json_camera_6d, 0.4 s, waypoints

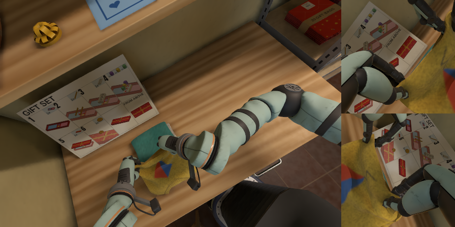R -5 110 500, 5 30 95, -92 -36 16, 1, tips 19 31 105, 18 46 107, 7 43 103. L -107 171 496, 13 22 97, 31 92 -25, 2, tips 9 -31 104, 18 -44 105, 4 -46 106. Base. Camera 655, -17 -35 -92
{"right": {"position": [-0.005, 0.110, 0.500], "rotation": [-0.391, 0.884, -0.254, -0.919, -0.362, 0.157], "gripper": 0.001, "thumb": [0.019, 0.031, 0.105], "index": [0.018, 0.046, 0.107], "middle": [0.007, 0.043, 0.103]}, "left": {"position": [-0.107, 0.171, 0.496], "rotation": [0.943, -0.328, -0.055, 0.305, 0.919, -0.248], "gripper": 0.002, "thumb": [0.009, -0.031, 0.104], "index": [0.018, -0.044, 0.105], "middle": [0.004, -0.046, 0.106]}, "base": [0.000, 0.000, 0.000]}

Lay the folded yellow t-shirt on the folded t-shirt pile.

{"right": {"position": [-0.012, 0.098, 0.518], "rotation": [-0.390, 0.884, -0.257, -0.918, -0.354, 0.176], "gripper": 0.000, "thumb": [0.019, 0.070, 0.078], "index": [0.014, 0.014, 0.087], "middle": [0.004, 0.034, 0.097]}, "left": {"position": [-0.115, 0.161, 0.513], "rotation": [0.943, -0.329, -0.057, 0.303, 0.915, -0.266], "gripper": 0.000, "thumb": [0.019, -0.071, 0.079], "index": [0.016, -0.019, 0.089], "middle": [0.004, -0.030, 0.097]}, "base": [0.000, 0.000, 0.000]}
